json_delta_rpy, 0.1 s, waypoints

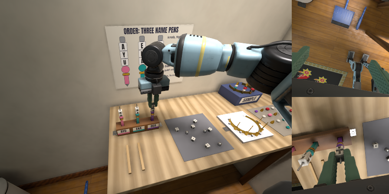R 581 -176 147, -1 0 -100, -6 -100 0, 14. L 489 381 245, 0 0 -100, 0 -100 0, 110. Base. Head -18 36. Camera 222 -27 465, 77 -25 -59, -31 -95 0

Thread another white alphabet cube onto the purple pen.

{"right": {"position": {"x": 0.2, "y": 0.4, "z": -7.5}, "rotation": {"roll": 0.0, "pitch": -0.1, "yaw": 0.0}, "grip": 0.22}, "left": {"position": {"x": -0.1, "y": 0.1, "z": 0.2}}, "base": {"forward": 0.0, "left": 0.2, "turn_left": 0.0}, "head": {"pan": 0.3, "tilt": 0.1}}
